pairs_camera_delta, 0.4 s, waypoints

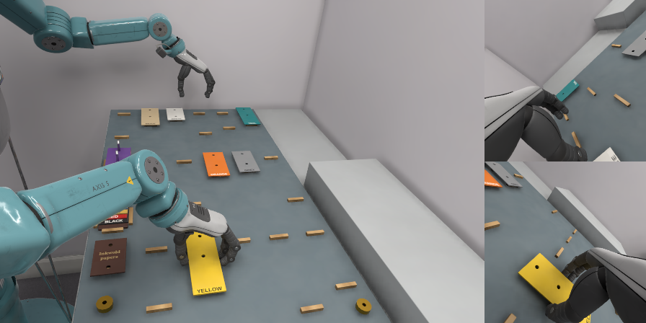R -72 176 629, -9 85 53, 97 -5 25, 54, tips 16 14 125, 21 83 126, 4 83 125. L -153 -221 1105, -10 85 52, -97 5 -25, 66, tips 15 -6 124, 21 -87 126, 4 -87 126. Base. Camera 512, 10 -85 -52

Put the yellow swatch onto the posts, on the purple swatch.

R: position x=+0 y=+0 z=+0 rotation rx=+0.0 ry=+0.0 rz=+0.1 grip=-17 thumb thumb_x=+1 thumb_y=+7 thumb_z=+0 index index_x=+0 index_y=-5 index_z=+0 middle middle_x=+1 middle_y=-7 middle_z=+0 | L: position x=+0 y=+0 z=+0 thumb thumb_x=+0 thumb_y=+0 thumb_z=+0
